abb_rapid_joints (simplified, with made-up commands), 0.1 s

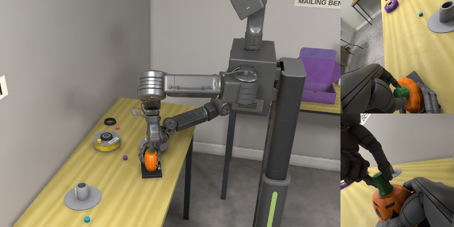R joints 12 13 -42 81 77 -32 4, 430 92 54, -28 84 -47, 95 31 0, 52, tips 13 6 105, 17 71 105, 4 71 105, -10 69 102, -23 66 92. L joints 95 18 -127 101 93 -72 -167, 428 94 122, 12 -29 -95, 38 -87 31, 9, tips 13 -24 104, 14 -53 105, 6 -38 52, -9 -36 47, -18 -35 42. Torso joints 867. Base. Camera 84 1429 1000, 17 -87 -46, -98 -20 2
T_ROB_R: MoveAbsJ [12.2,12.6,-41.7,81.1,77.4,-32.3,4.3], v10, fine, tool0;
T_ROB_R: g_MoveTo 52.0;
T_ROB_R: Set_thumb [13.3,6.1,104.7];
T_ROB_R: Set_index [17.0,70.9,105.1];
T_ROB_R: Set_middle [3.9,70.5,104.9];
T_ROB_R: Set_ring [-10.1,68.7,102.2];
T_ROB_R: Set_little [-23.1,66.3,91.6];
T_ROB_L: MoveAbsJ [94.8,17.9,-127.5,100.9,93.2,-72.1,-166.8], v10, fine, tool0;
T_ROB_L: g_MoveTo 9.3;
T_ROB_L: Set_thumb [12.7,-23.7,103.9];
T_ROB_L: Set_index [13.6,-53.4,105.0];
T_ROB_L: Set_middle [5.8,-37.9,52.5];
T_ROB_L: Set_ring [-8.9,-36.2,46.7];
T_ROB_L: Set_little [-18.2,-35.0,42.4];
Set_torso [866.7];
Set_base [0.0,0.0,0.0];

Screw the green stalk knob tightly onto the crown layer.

T_ROB_R: MoveAbsJ [12.2,12.6,-41.7,80.9,77.5,-32.2,4.1], v20, fine, tool0;
T_ROB_R: g_MoveTo 37.5;
T_ROB_R: Set_thumb [12.5,39.4,97.7];
T_ROB_R: Set_index [16.9,51.4,102.2];
T_ROB_R: Set_middle [3.4,60.3,103.1];
T_ROB_R: Set_ring [-10.4,64.0,101.3];
T_ROB_R: Set_little [-23.0,65.8,91.6];
T_ROB_L: MoveAbsJ [94.8,17.8,-127.5,100.9,93.1,-72.0,-166.7], v10, fine, tool0;
T_ROB_L: g_MoveTo 10.7;
T_ROB_L: Set_thumb [12.7,-22.4,104.1];
T_ROB_L: Set_index [13.2,-54.7,105.1];
T_ROB_L: Set_middle [5.8,-38.0,52.5];
T_ROB_L: Set_ring [-9.1,-36.5,46.4];
T_ROB_L: Set_little [-17.6,-34.2,43.0];
Set_base [-0.1,-0.1,0.0];
